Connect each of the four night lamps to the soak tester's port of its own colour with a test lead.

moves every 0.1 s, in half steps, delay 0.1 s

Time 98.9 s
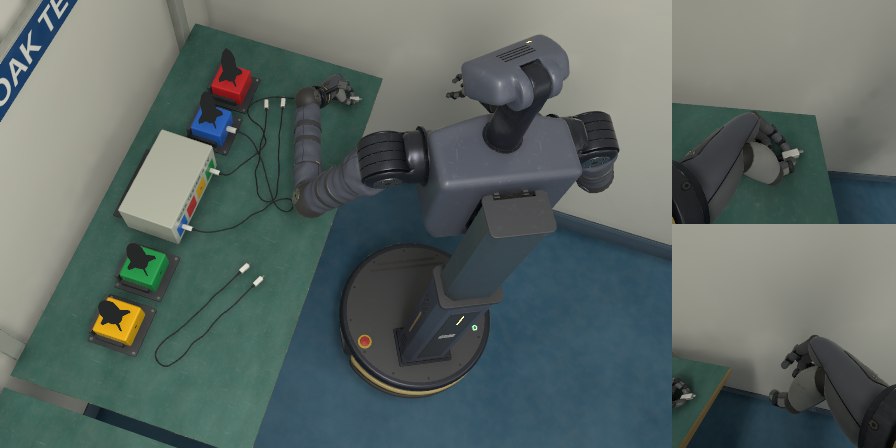C566 R605876521440577524538500593023t515521625i515573625m506544574r490540566l479540559e691868449 L535909532564577503505500400001t517466623i517443623m506456571r490460563l479461557e506869427

Lt500486495i502513495m500500497l501499498
Lt501476490i504523489m500500497r500500497l500499498
Lt501475490m500500497r500500497l500500498
L501498498t501475489i504524488m500500497l500500498
L499476497t501474489i503525488m500500497r500499498l500499498
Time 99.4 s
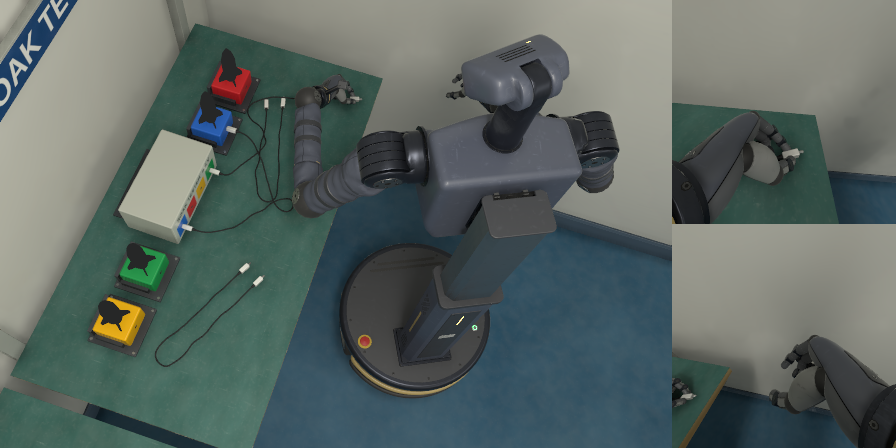C566 R605876521440577524538500593023t515521625i515573625m506544574r490540566l479540559e691868449 L535909531564577503505500400000t517465622i517444623m506456567r490460560l479460554e506869427

L496448494500498500500t501477491i503523490l500499498
L485424478496492498500t501485495i502516494m500499498r500499498
L473412460492486499500t501489497i501512496m500499498l500499498e471488461
L464408448488482497500t502486495i502515493r499499499l500499499
L460406441488480497500t503482493i504518492
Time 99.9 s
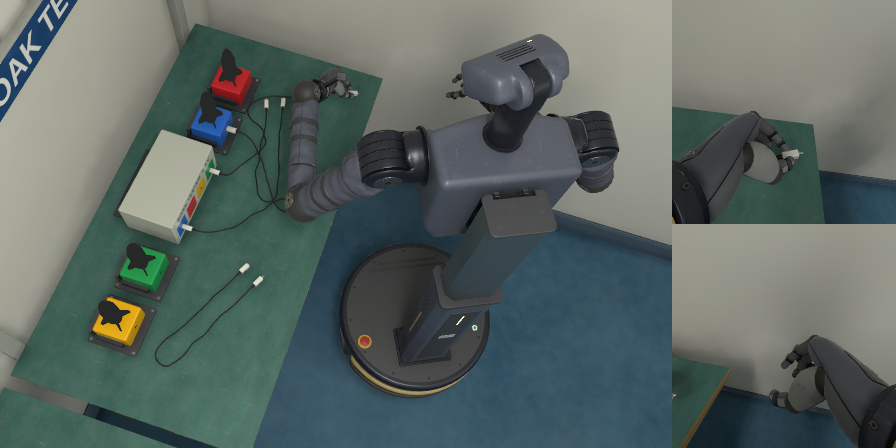C566 R605876521440577524538500593023t515521625i515573625m506544574r490540566l479540559e691868449 L532894527564577504511497401001t516465623i516443624m506455563r491459557l478459551e501867421

L458408436486478496500t503479491i504520490r499498499
L456414431486476496500t503476490i503523488
L449432422489472495500t504474488i500526486
L443456410491470496500t506474488e497482410
L438484402494468498500e527492392
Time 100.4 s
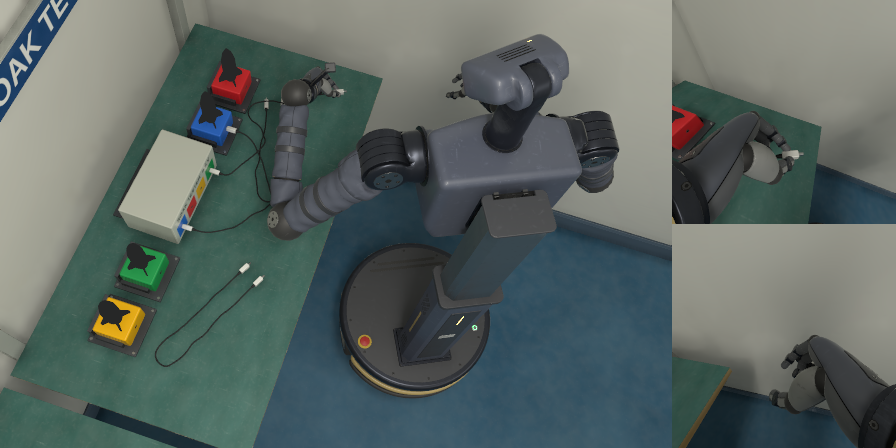C566 R605876521440577524538500593023t515521625i515573625m506544574r490540566l479540559e691868449 L520870509564576511533486407000t515465623i517444624m506455562r490457556l478458551e491860405

L435508398497464497500
L435520398499462497500
L435524398499464497500
L434524400498464499500
L434524400498464499500
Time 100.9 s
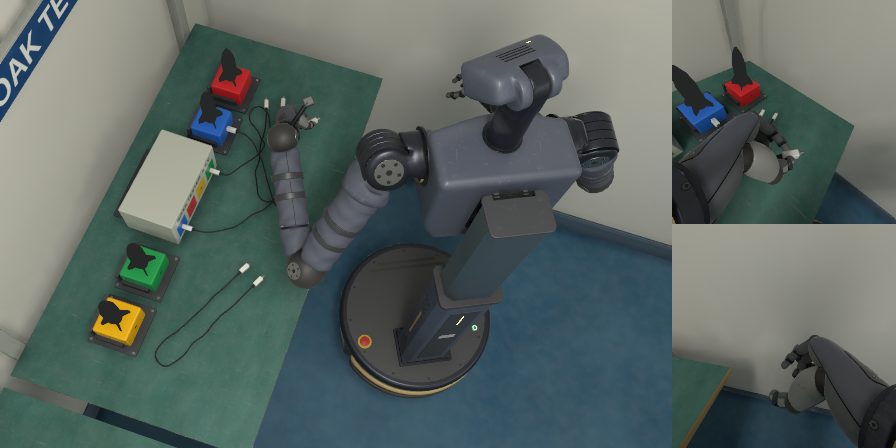C566 R605876521440577524538500593023t515521625i515573625m506544574r490540566l479540559e691868449 L502871482559574531562482424000t516464623i517444624m506455562r490457556l478458551e506857374

L435526398499464497500
L435526398499462497500
L435524398498462499500t505477490i504523488
L437522399498464499500t505476489i504524487
L436522401500464500500t505474488i505525487
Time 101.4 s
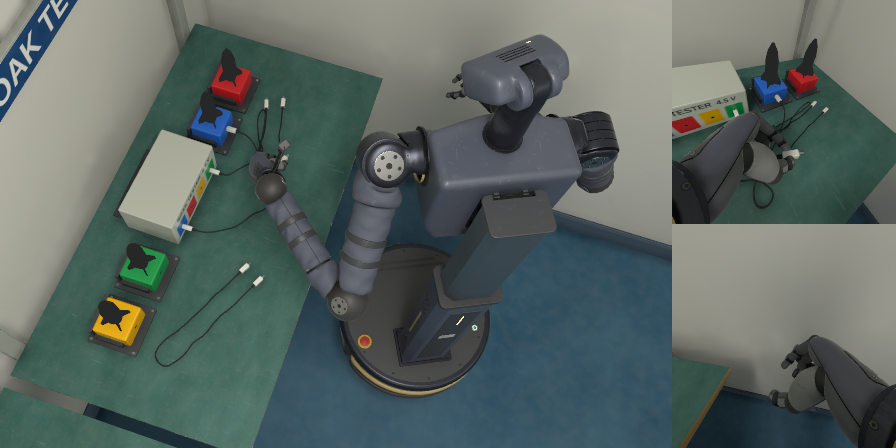C566 R605876521440577524538500593023t515521625i515573625m506544574r490540566l479540559e691868449 L483877454546574549585480450000t516464623i517444624m506455562r490457556l478458551e530851355

L438524402501462498500t503477490i505522489
L438524402499462497500t501481493i503518492
L438522402498464499500t501484494i503515493
L437522403498464499500t500488496i502512495
L437522403499462497500t500490497i502509497
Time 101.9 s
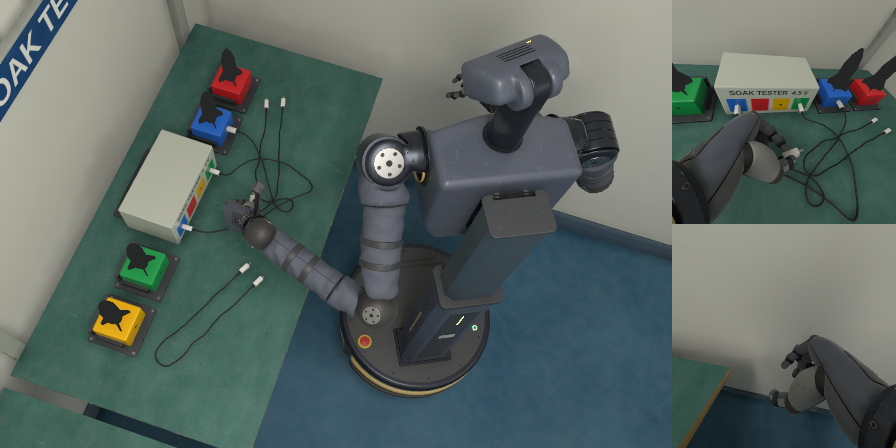C566 R605876521440577524538500593023t515521625i515573625m506544574r490540566l479540559e691868449 L467883430529574561596479479000t519465623i516444624m506455562r490457556l478458551e544847350

L437522403499462497500t499487496i502513495
L439522402498464499500t500484494i503516493
L439522404498464499500t501481492i504520491
L439522404499462497500t501478491i504522490
L438522406498462499500t502476489i505525487
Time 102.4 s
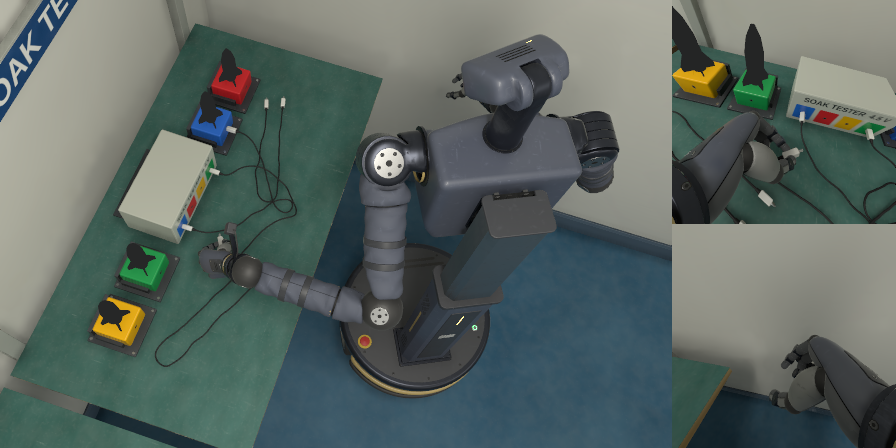C566 R605876521440577524538500593023t515521625i515573625m506544574r490540566l479540559e691868449 L447889400506574567596477517000t518465623i516443624m506455562r490457556l478458551e546847350

L440522411498460499500t501475488i505526486
L452518440500454500500t501473488i505528486
L465516470498448499500e501542538
L476514494498446499500e507558555
L483510510499444502500
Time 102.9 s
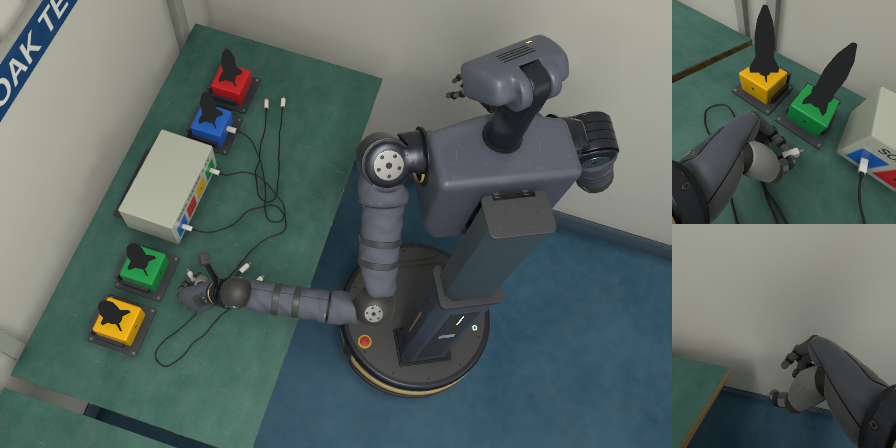C566 R605876520440577524538500593023t515521625i515573625m506544574r490540566l479540559e691868449 L432895380479574564580476555000t518464623i517444624m506455562r490457556l478458551e542852354

L484510513499444502500
L484510513500446500500
L484508513500450500500
L485508511498454499500
L489506511498466499500
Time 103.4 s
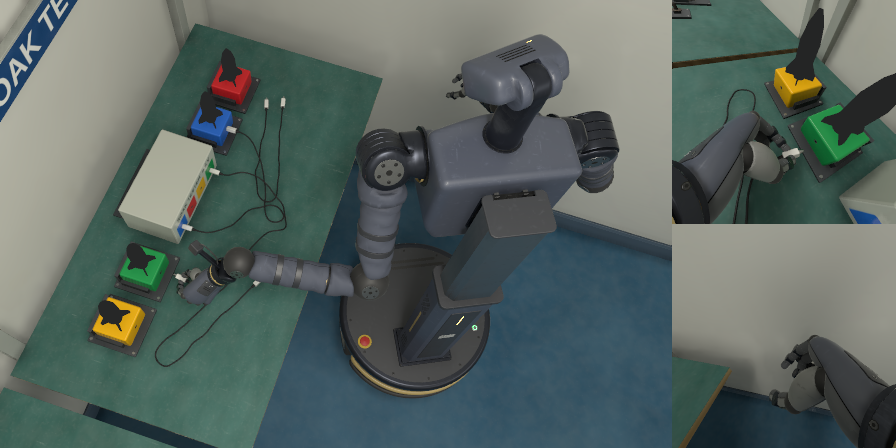C566 R605876521440577524538500593023t515521625i515573625m506544574r490540566l479540559e691868449 L426898381450574546543475587000t518464623i517444625m506455562r490457556l478458551e541868375

L492504508500476500500
L496502505500488500500t500480492i504522490
Lt499488496i502514494
Lt499490497i502512495
hold
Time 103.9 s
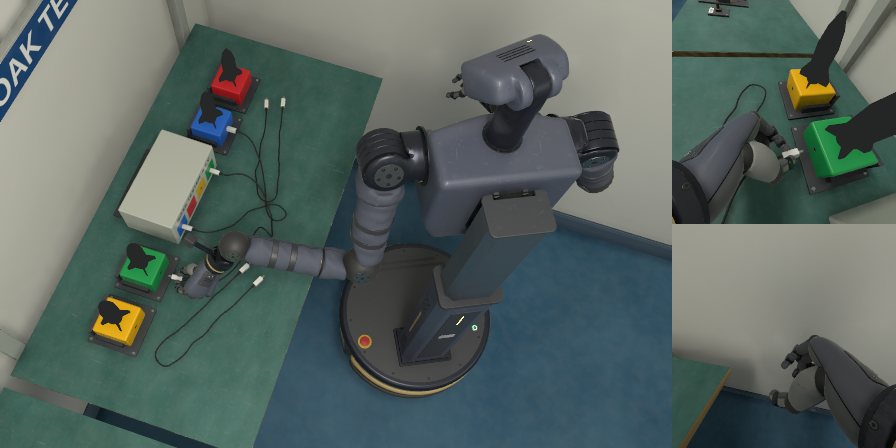C566 R605876521440577524538500593023t515521625i515573625m506544574r490540566l479540559e691868449 L424899383442574535525476594000t518464623i516444625m506455562r490457556l478458551e538873385

Lt499488496
hold
hold
hold
hold
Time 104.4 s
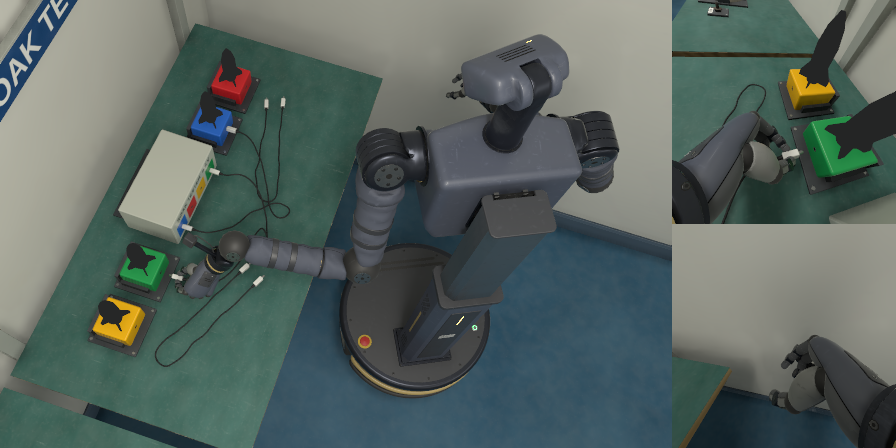C566 R605876521440577524538500593023t515521625i515573625m506544574r490540566l479540559e691868449 L424899383442574535526476594001t516466624i516444624m506455562r490457556l478458551e538873385

L498500499
L488500502500504500500
L478502506499506497500
L478502506499504497500
L482500506
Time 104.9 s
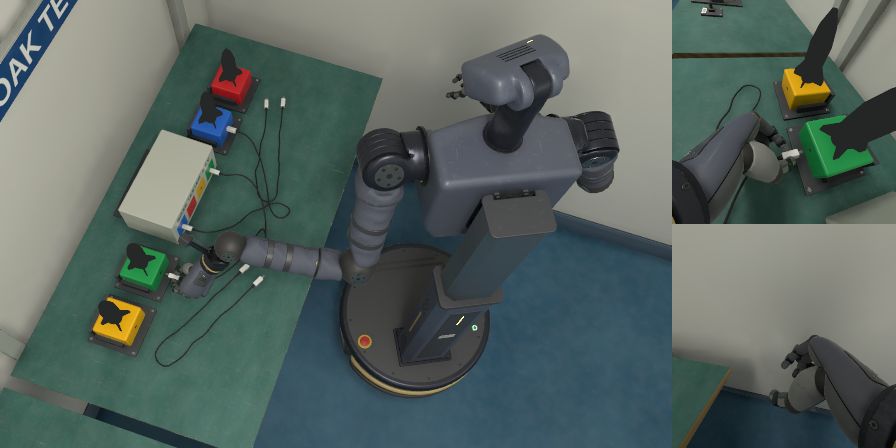C566 R605876521440577524538500593023t515521625i515573625m506544574r490540566l479540559e691868449 L421899383444575536528476593001t516466624i516444624m506455562r490457556l478458551e535872384

L488500503504500500500
L490500502510500498500
L491502501518500494500e484492487
L490502498525500491500
L490502498530500491500
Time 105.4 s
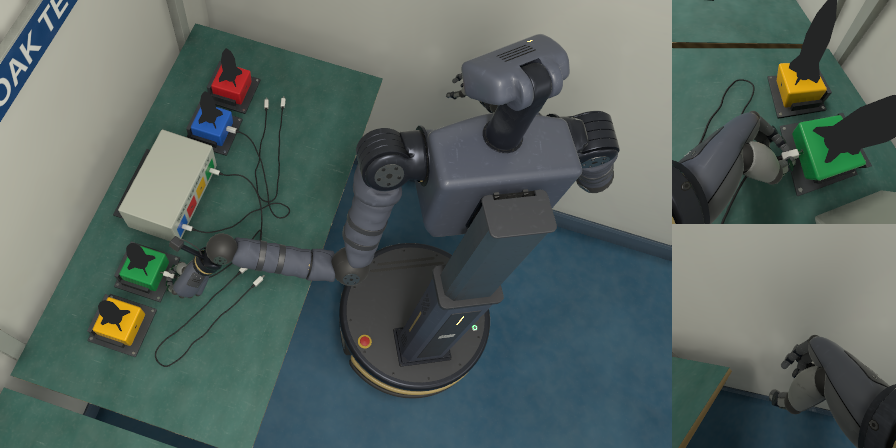C566 R605876521440577524538500593023t515521625i515573625m506544574r490540566l479540559e691868449 L418900384446572544527466590001t516465623i516444624m506455562r490457556l478458551e531871383

L491502501527500492500t503485495i503515494
L492500503518500494500t504482494i503518492
Lt505479492i504521490
Lt505476490i505524488
Lt505474488i505527486
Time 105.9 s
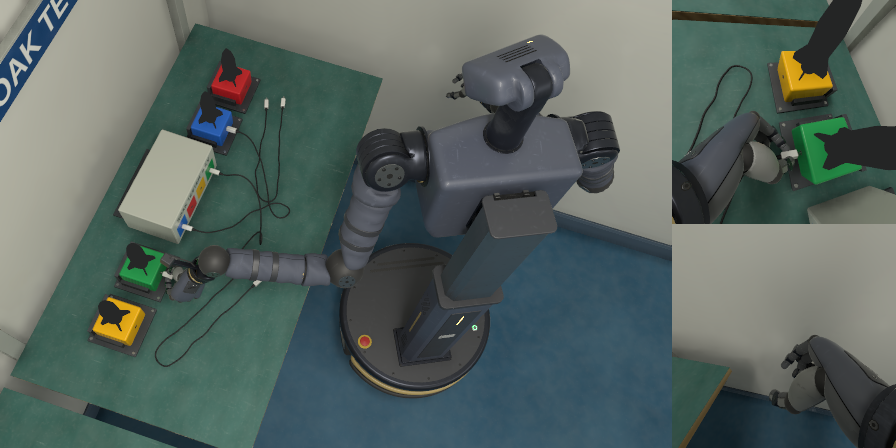C566 R605876520440577524538500593023t515521625i515573625m506544574r490540566l479540559e691868449 L417900384450567555524450583000t515465623i516444624m506455562r490457556l478458551e527870382

L494500504502502501500t506472488i506528486
L492502503514502497500
L491504501527500492500t506473488i506528485
L489504500534500491500
L488504502533500490500
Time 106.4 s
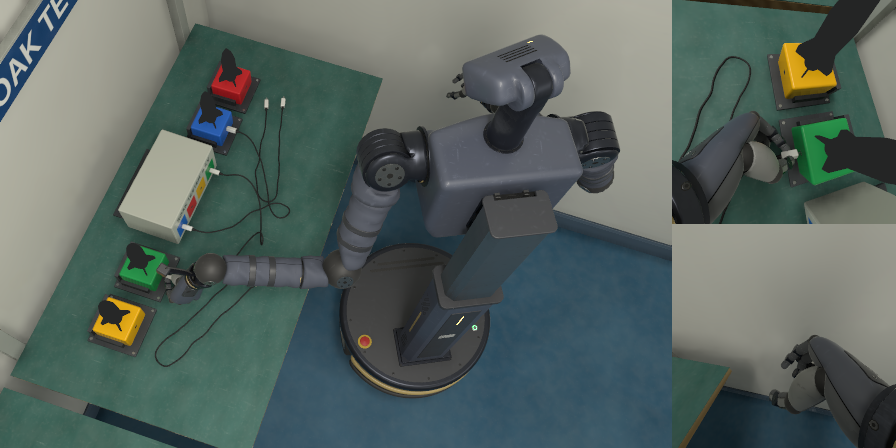C566 R605876521440577524538500593023t515521625i515573625m506544574r490540566l479540559e691868449 L417900384453560564522438575000t515464623i516444625m506455562r490457556l478458551e525869381

L492502503520500493500
L493500506
hold
hold
L493498510487500505500
